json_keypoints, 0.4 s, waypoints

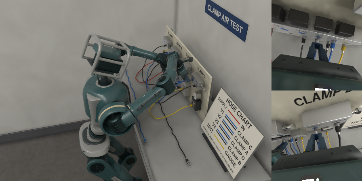R 568 120 264, 51 0 -86, 0 -100 0, 14. L 567 358 131, 51 -1 -86, -1 -100 0, 13. Base. Camera -59 -1251 1228, 16 80 -58, 97 -23 -4
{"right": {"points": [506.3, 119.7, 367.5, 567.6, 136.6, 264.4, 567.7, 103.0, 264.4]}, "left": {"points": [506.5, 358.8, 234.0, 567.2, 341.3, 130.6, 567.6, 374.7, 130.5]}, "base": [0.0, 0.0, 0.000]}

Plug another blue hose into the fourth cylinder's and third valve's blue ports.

{"right": {"points": [511.4, 119.6, 368.5, 572.9, 129.8, 265.5, 572.9, 109.3, 265.5]}, "left": {"points": [511.3, 358.9, 234.0, 572.2, 348.3, 130.7, 572.2, 368.5, 130.6]}, "base": [0.3, -0.2, 0.000]}
